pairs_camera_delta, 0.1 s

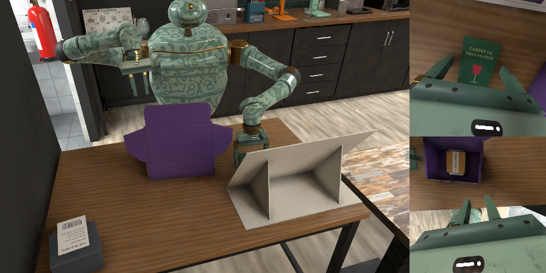R -244 -169 1129, 14 96 25, -91 23 -34, 33. L 183 93 1170, 4 93 37, -99 10 -13, 106. Base. Camera 739, -1 -83 -55

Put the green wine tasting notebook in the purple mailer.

R: position x=+0 y=+0 z=+0 rotation rx=+0.0 ry=+0.0 rz=+0.0 | L: position x=-1 y=-1 z=-1 grip=-40 | base forward=+0 left=+0 turn_left=+0.0
